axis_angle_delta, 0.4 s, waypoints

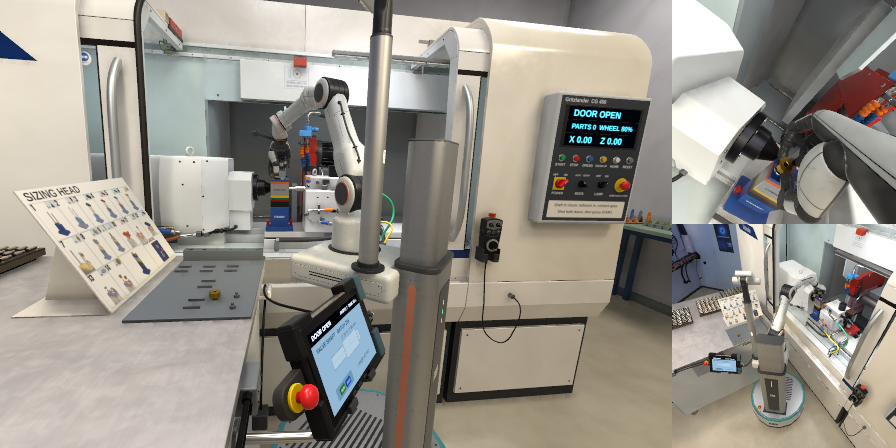R 698 -338 1164, 6 1 -100, 65 -76 3, 6, tips 14 46 155, 34 83 157, 9 63 99, -14 59 88, -30 58 79. Base. Camera -393 911 1273, 49 -85 -20, -86 -51 4

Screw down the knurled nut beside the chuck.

position: 0.0 0.0 0.0; gripper: 0.0; thumb: 1.1 0.1 -0.2; index: -0.8 -0.1 -0.2; middle: 0.0 0.0 0.0; ring: 0.0 0.0 0.0; little: 0.0 0.0 0.0
base: 0.0 0.0 0.0
